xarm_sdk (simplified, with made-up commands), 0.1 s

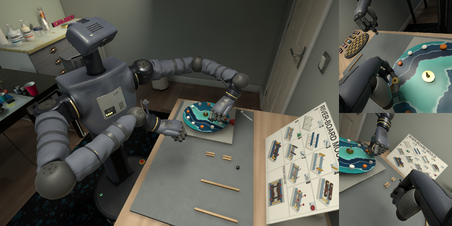R 432 111 131, 15 26 -95, 68 67 29, 0, tips 21 44 80, 17 47 124, 6 44 74, -10 40 66, -22 39 60. L 456 350 86, -10 1 -100, 11 99 0, 6, tips 18 -32 106, 18 -60 108, 6 -45 63, -10 -43 56, -22 -42 51. Base. Camera 816 -304 742, -56 53 -64, 72 69 -5
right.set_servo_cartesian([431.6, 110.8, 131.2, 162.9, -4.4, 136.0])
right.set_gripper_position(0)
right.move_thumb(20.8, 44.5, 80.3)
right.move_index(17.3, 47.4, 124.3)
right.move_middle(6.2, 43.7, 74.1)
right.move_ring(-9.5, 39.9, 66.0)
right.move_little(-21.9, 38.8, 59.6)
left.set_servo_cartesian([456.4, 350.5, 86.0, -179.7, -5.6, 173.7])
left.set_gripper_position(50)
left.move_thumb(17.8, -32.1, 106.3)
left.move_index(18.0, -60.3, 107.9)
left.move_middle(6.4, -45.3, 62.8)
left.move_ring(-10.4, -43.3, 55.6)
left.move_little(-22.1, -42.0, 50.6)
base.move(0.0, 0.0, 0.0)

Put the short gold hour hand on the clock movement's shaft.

right.set_servo_cartesian([431.8, 110.8, 131.6, 162.8, -4.3, 136.0])
right.move_thumb(20.7, 44.6, 80.4)
right.move_index(17.0, 47.4, 124.8)
right.move_middle(6.2, 43.4, 74.3)
right.move_ring(-9.5, 40.0, 65.9)
right.move_little(-22.1, 38.8, 60.1)
left.set_servo_cartesian([430.6, 359.8, 89.5, -179.9, -6.1, 165.7])
left.set_gripper_position(0)
left.move_thumb(17.0, -35.1, 104.2)
left.move_index(19.2, -53.4, 104.7)
left.move_middle(6.4, -44.6, 62.7)
left.move_ring(-10.7, -43.5, 55.5)
left.move_little(-21.6, -42.0, 50.5)
